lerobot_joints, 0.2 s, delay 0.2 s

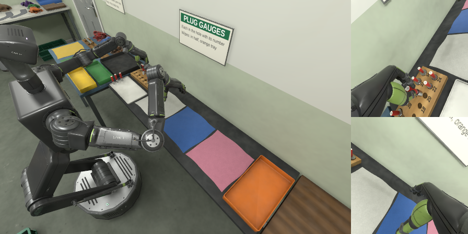R joints 70 40 -46 102 -129 97 -138, 555 -213 178, 0 0 -100, 100 0 0, 96, tips 15 -12 123, 21 106 124, 4 106 125, -13 107 122, -28 104 102. L joints 73 38 -52 83 66 -77 10, 608 189 147, 0 -1 -100, -89 46 0, 4, tips 16 -36 124, 24 -52 124, 6 -57 126, -10 -43 56, -22 -42 51. Torso joints 338. Base. Camera 123 -766 794, 41 51 -75, 77 -64 -1
{"right_j1.pos": 69.6, "right_j2.pos": 40.4, "right_j3.pos": -45.9, "right_j4.pos": 102.0, "right_j5.pos": -129.5, "right_j6.pos": 96.7, "right_j7.pos": -137.6, "right_grip.pos": 100, "right_thumb_x.pos": 14.9, "right_thumb_y.pos": -12.0, "right_thumb_z.pos": 123.1, "right_index_x.pos": 21.1, "right_index_y.pos": 105.6, "right_index_z.pos": 124.2, "right_middle_x.pos": 3.9, "right_middle_y.pos": 106.3, "right_middle_z.pos": 125.3, "right_ring_x.pos": -12.6, "right_ring_y.pos": 106.7, "right_ring_z.pos": 121.6, "right_little_x.pos": -28.2, "right_little_y.pos": 104.3, "right_little_z.pos": 102.2, "left_j1.pos": 72.8, "left_j2.pos": 37.5, "left_j3.pos": -52.5, "left_j4.pos": 83.3, "left_j5.pos": 65.9, "left_j6.pos": -77.5, "left_j7.pos": 9.6, "left_grip.pos": 4, "left_thumb_x.pos": 16.1, "left_thumb_y.pos": -35.9, "left_thumb_z.pos": 124.0, "left_index_x.pos": 23.9, "left_index_y.pos": -52.2, "left_index_z.pos": 124.4, "left_middle_x.pos": 5.5, "left_middle_y.pos": -57.5, "left_middle_z.pos": 126.2, "left_ring_x.pos": -10.1, "left_ring_y.pos": -43.2, "left_ring_z.pos": 55.8, "left_little_x.pos": -21.8, "left_little_y.pos": -41.5, "left_little_z.pos": 51.2, "t1.pos": 337.7, "forward.pos": 0.0, "left.pos": 0.0, "turn_left.pos": 0.0}

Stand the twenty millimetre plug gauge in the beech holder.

{"right_j1.pos": 69.6, "right_j2.pos": 40.4, "right_j3.pos": -45.9, "right_j4.pos": 102.0, "right_j5.pos": -129.4, "right_j6.pos": 96.7, "right_j7.pos": -137.6, "right_grip.pos": 100, "right_thumb_x.pos": 14.9, "right_thumb_y.pos": -12.0, "right_thumb_z.pos": 123.1, "right_index_x.pos": 21.1, "right_index_y.pos": 105.6, "right_index_z.pos": 124.3, "right_middle_x.pos": 3.9, "right_middle_y.pos": 106.3, "right_middle_z.pos": 125.3, "right_ring_x.pos": -12.6, "right_ring_y.pos": 106.7, "right_ring_z.pos": 121.6, "right_little_x.pos": -28.2, "right_little_y.pos": 104.3, "right_little_z.pos": 102.2, "left_j1.pos": 68.2, "left_j2.pos": 37.9, "left_j3.pos": -53.1, "left_j4.pos": 83.3, "left_j5.pos": 63.6, "left_j6.pos": -72.8, "left_j7.pos": 8.9, "left_grip.pos": 0, "left_thumb_x.pos": 16.0, "left_thumb_y.pos": -51.1, "left_thumb_z.pos": 118.5, "left_index_x.pos": 22.3, "left_index_y.pos": -47.7, "left_index_z.pos": 122.8, "left_middle_x.pos": 5.3, "left_middle_y.pos": -45.4, "left_middle_z.pos": 120.2, "left_ring_x.pos": -10.0, "left_ring_y.pos": -42.8, "left_ring_z.pos": 55.7, "left_little_x.pos": -21.1, "left_little_y.pos": -40.7, "left_little_z.pos": 52.0, "t1.pos": 337.8, "forward.pos": 0.0, "left.pos": 0.0, "turn_left.pos": 0.0}
